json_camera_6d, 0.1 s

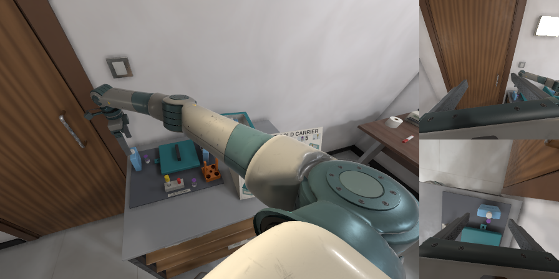R -396 21 798, 0 72 69, -33 -65 68, 114. L -605 73 -55, -29 -44 85, 92 -39 12, 128. Base. Head -40 44. Camera 1570, 0 -72 -70
{"right": {"position": [-0.396, 0.021, 0.798], "rotation": [-0.943, 0.233, -0.237, -0.332, -0.652, 0.682], "gripper": 0.114}, "left": {"position": [-0.605, 0.073, -0.055], "rotation": [-0.275, -0.811, -0.517, 0.915, -0.385, 0.117], "gripper": 0.128}, "base": [0.000, 0.000, 0.000], "head": [-0.694, 0.768]}

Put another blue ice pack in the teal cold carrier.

{"right": {"position": [-0.398, 0.030, 0.807], "rotation": [-0.945, 0.227, -0.234, -0.326, -0.660, 0.677], "gripper": 0.114}, "left": {"position": [-0.603, 0.072, -0.055], "rotation": [-0.272, -0.812, -0.517, 0.916, -0.382, 0.118], "gripper": 0.128}, "base": [0.000, 0.000, 0.001], "head": [-0.694, 0.768]}
